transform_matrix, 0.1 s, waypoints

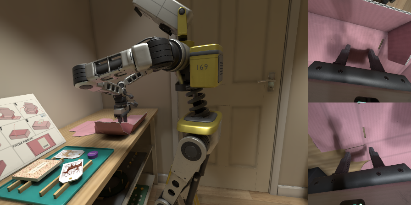R 543 -90 850, 4 5 -100, -30 95 4, 50. L 398 63 827, 0 0 -100, -30 95 0, 50. Base. Camera -211 703 1141, 50 -84 -20, -86 -50 -6
right matrix: -0.953 -0.301 0.038 0.543 -0.299 0.953 0.051 -0.090 -0.051 0.037 -0.998 0.850; gripper: 0.050
left matrix: -0.954 -0.298 -0.003 0.398 -0.298 0.954 -0.003 0.063 0.004 -0.002 -1.000 0.827; gripper: 0.050
base: 0.000 0.000 0.000

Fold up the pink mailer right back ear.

right matrix: -0.951 -0.302 0.067 0.576 -0.298 0.952 0.072 -0.109 -0.085 0.048 -0.995 0.852
left matrix: -0.954 -0.299 -0.001 0.397 -0.299 0.954 -0.016 0.062 0.005 -0.015 -1.000 0.808
base: 0.000 0.000 -0.001
